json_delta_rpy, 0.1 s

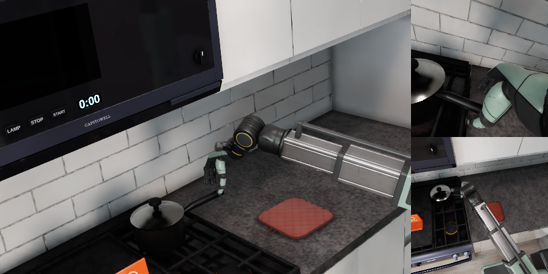R 320 -722 163, 27 -10 -96, -29 -96 1, 55, tips 15 12 124, 21 82 125, 4 82 125, -12 82 122. Camera 1273 439 971, -58 -71 -40, -74 66 -11

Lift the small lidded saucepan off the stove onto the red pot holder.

{"arm": {"position": {"x": 8.3, "y": -2.8, "z": -11.8}, "grip": 0.58}}
